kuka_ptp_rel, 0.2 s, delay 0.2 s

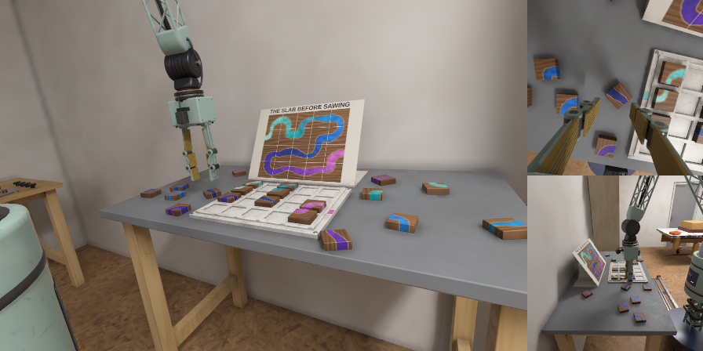R joints -13 38 122 -2 20 11, 650 144 906, 0 -1 -100, 8 -100 1, 66. Torso joints 155. Base. Camera 20 -489 1102, 82 52 -25, 51 -86 -11

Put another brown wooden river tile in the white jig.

PTP_REL {A1 -3.65, A2 0.68, A3 -0.21, A4 0.42, A5 -0.54, A6 1.96}
